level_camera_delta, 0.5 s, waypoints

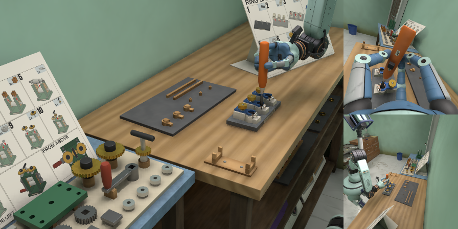R 242 420 1125, -79 1 -62, -61 13 78, 12, tips 0 -30 146, 6 3 143, -3 4 144. Base. Camera 584, -1 46 89, 100 2 0

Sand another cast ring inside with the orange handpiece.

R500499500502500495514t500532484i469482470m532480466 B500500500
